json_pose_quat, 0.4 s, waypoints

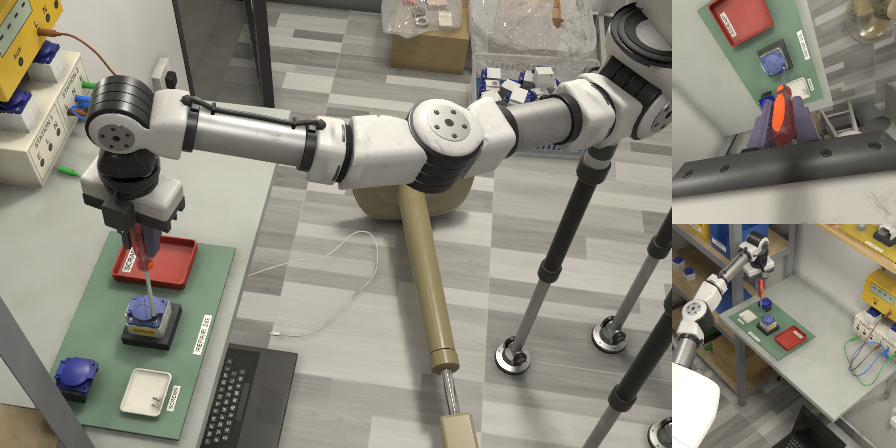R 949 21 259, 10 -1 -100, -80 59 -8, 22. Base. Camera 883 662 1066, -18 -59 -79, -96 29 0
{"arm": {"position": [0.949, 0.021, 0.259], "rotation": [0.041, -0.450, 0.892, -0.027], "gripper": 0.022}, "base": [0.000, 0.000, 0.000]}

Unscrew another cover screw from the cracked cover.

{"arm": {"position": [0.952, 0.020, 0.250], "rotation": [0.024, -0.783, 0.620, -0.041], "gripper": 0.000}}
